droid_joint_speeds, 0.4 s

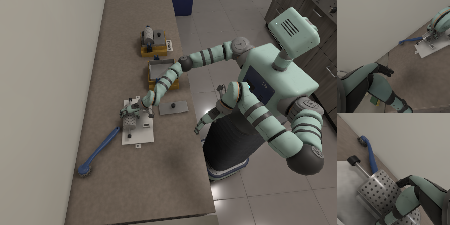R joints 71 33 -65 55 44 -65 88, 716 -212 48, 30 -10 -95, 91 -28 31, 81, tips 12 -11 103, 18 88 105, 4 89 105. L joints 104 58 -71 120 116 -114 129, 426 101 258, 0 1 -100, -99 -14 0, 81, tips 13 10 103, 18 -89 104, 3 -89 105. Torso joints 377. Base. Camera 712 388 950, -20 -50 -84, -92 39 -1

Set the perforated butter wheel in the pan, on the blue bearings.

[0.00, 0.00, 0.00, 0.00, 0.00, 0.00, 0.00, 0.12, 0.000, 0.024, 0.006, 0.000, -0.024, 0.003, 0.000, -0.013, 0.001, 0.00, 0.00, 0.00, 0.00, 0.00, 0.00, 0.00, 0.00, 0.000, 0.000, 0.000, 0.000, 0.000, 0.000, 0.000, 0.000, 0.000, 0.000, 0.000, 0.000, 0.000]
